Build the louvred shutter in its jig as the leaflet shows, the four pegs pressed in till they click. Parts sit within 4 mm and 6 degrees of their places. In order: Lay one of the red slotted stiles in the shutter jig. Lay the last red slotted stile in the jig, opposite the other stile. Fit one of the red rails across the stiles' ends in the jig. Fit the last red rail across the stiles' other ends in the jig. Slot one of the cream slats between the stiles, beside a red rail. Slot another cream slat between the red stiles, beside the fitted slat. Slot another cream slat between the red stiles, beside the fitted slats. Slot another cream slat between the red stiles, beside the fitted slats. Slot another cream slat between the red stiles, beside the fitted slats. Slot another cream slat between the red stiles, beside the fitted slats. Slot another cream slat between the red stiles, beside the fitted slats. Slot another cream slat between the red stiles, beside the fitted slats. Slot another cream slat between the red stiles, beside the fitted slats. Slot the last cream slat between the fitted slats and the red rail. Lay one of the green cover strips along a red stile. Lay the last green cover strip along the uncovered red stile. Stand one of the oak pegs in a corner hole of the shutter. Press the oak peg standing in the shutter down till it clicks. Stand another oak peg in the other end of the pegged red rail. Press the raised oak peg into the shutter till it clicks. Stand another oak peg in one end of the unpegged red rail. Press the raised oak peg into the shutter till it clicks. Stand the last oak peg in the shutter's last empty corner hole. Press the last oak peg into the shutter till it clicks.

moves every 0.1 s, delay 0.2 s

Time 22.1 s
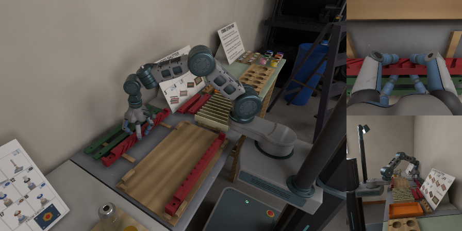C536 R460667440500600500402500482043t500468656i532500656m500531656r469500656e527575437

R500496500i469500483
R501493500
R502485499
R505478496
R511478490
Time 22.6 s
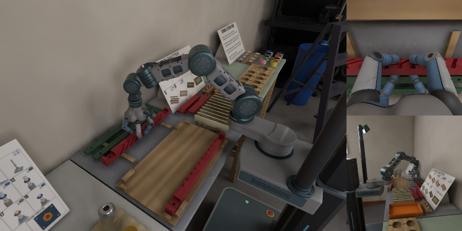C536 R460665440500600500402500482041t500470655i530500656m500530656r470500656e527574437

R519483483
R527491476
R533497471
R536501469
R536502470
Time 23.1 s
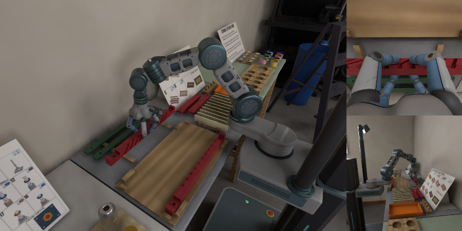C536 R469657430500600500402500482041t500470655i530500656m500530656r470500656e535566434

R532503473
R525504478
R516508485
R509511492
R505509497
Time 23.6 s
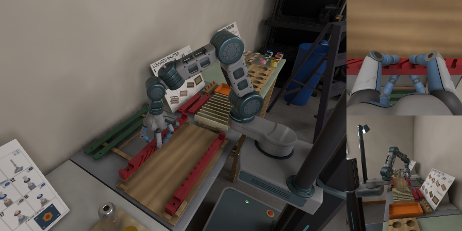C536 R485659416499600500402499482041t500470655i530500656m500530656r470500656e547559429

R502504499
R500501500
hold
hold
hold
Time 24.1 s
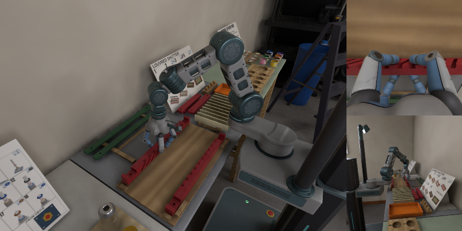C536 R486662414500600500402500482041t500470655i530500656m500530656r470500656e546560428

hold
R500502501
R500504501501500501500
R500505501
R500505500i469499483r532499483
R500505500i469499483r532499483
R500505500i469499483r532499483
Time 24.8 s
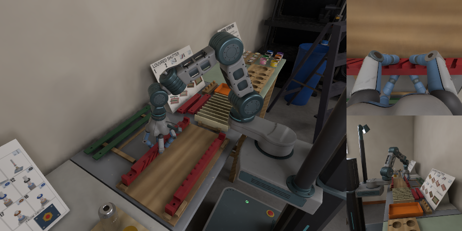C536 R486664415499600500402499482041t500470655i530500656m500530656r470500656e546560428

R500505500i469499483r532499483
R500504501i469498483r532498483
R500502501i469498483m500469483r532498483
Ri469498483r531498483
Ri469498483r531498483
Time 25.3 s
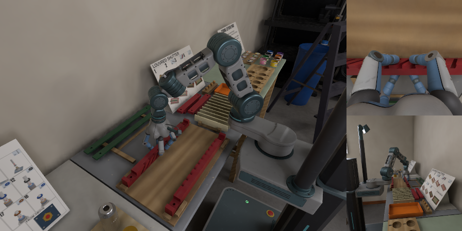C536 R486667415499600500402499481041t500470655i530500656m500530656r470500656e545561428

Ri469498483r531498483
R500499500i469498483r532498483
Ri469498483r532498483
Ri469498483r532498483
Ri469498483r532498483
R500500500t500515493i476498488m500476488r525498488
Rt500505498i491499497m500491497r509499497
Rt500499500i501500500m500501500r499500500
Rt500497500i503500500m500503500r497500500
Rt500496500i505500500m500505500r495500500
Rt500491501i509500501m500510501r490500501
Rt500489502i510500501m500512501r489500501
Rt500493502i507500501m500507501r493500501
Rt500498501i503500501
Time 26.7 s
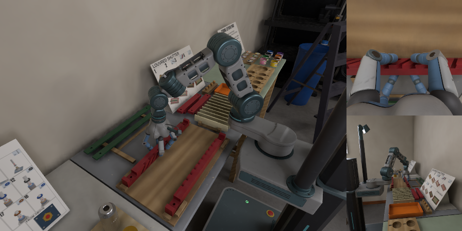C536 R486667415499600500402499482053t500464656i536500656m500536656r464500657e545561428

R500498500
R500493501
R501482502
R501473503500501500500t500496500i503500500m500503500r496500500
R503472508500504500500
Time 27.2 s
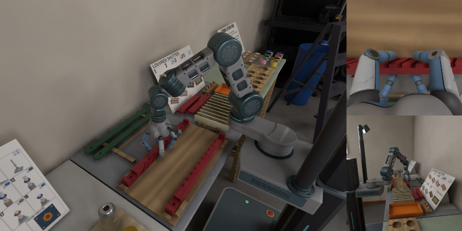C536 R486666415499600500402499482067t500457658i543500658m500543657r457500657e545560428

R506476515500507500500t500497500i503500500m500503500r497500500
R509485524500511500500
R512493531500515500500
R513499536500517499500
R514500539500518499500
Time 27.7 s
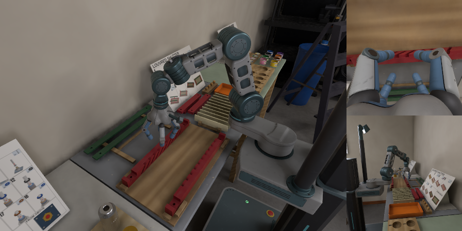C536 R489653421499600500400499492073t500454658i546500658m500546657r454500657e554556432

R515500540500518500500
R515500540500518500500
R515500539500518500500
R514500539500518500500
R514500539500518499500
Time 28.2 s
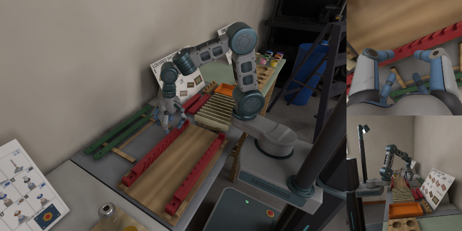C536 R497653441499600500403499524073t500454658i546500658m500546657r454500657e562554440

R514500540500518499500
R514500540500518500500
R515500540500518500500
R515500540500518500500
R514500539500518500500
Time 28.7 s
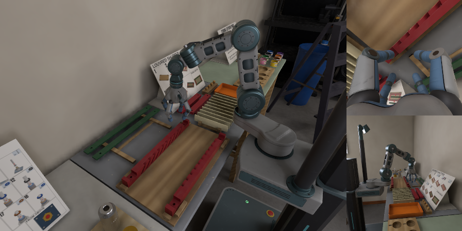C536 R506653462500600500417500555073t500454658i546500658m500546657r454500657e568554447

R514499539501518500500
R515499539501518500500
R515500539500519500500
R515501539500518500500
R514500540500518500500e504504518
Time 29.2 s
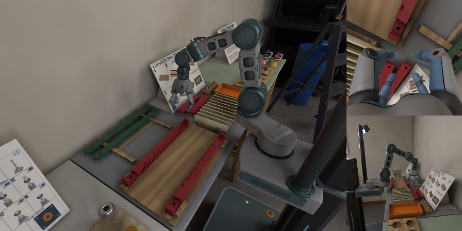C536 R514653483500600500440499580073t500454658i546500658m500546657r454500657e572554454

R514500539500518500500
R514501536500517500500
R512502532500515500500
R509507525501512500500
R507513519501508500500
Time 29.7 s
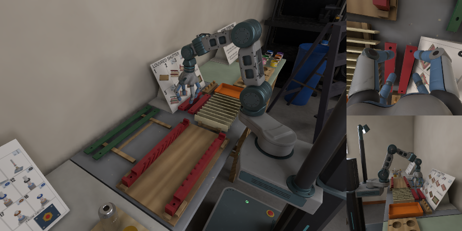C536 R523653503500600499470500595073t500454658i546500658m500546657r454500657e574556463

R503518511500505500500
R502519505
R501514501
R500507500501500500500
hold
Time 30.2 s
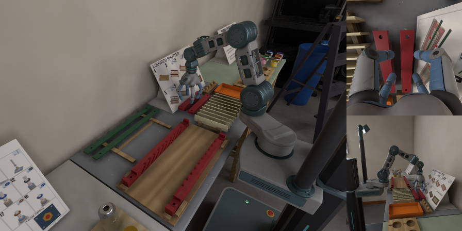C536 R526660512500600499483501599073t500454658i546500658m500546657r454500657e572559469

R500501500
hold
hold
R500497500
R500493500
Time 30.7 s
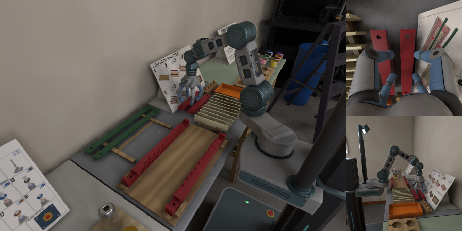C536 R527662512500600500483500599073t500454658i546500658m500546657r454500657e571559469

R500485501
R500480503
R501482509
R502489514
R503501516
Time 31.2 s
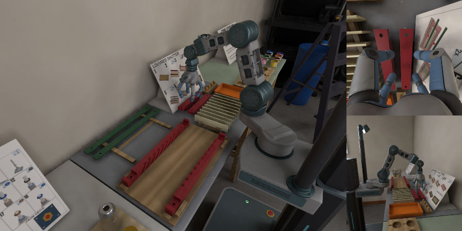C536 R527656513500600500483500599073t500454658i546500658m500546657r454500657e573558468

R502512514
R501518508
R501519503
R500513500
R500507500
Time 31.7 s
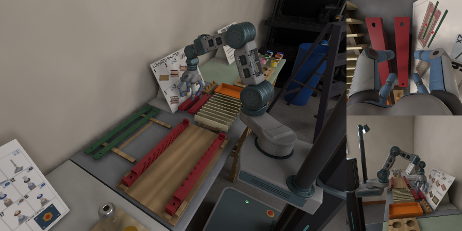C536 R528659519500600500483500599073t500454658i546500658m500546657r454500657e572560472

hold
hold
hold
R499507500
R499514500
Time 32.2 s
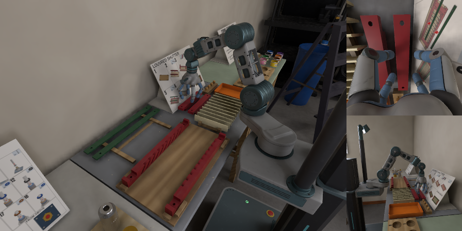C536 R528662519500600500483500599073t500454658i546500658m500546657r454500657e571561473

R497512501
R496505503
R494502504
R493501505
R496499503
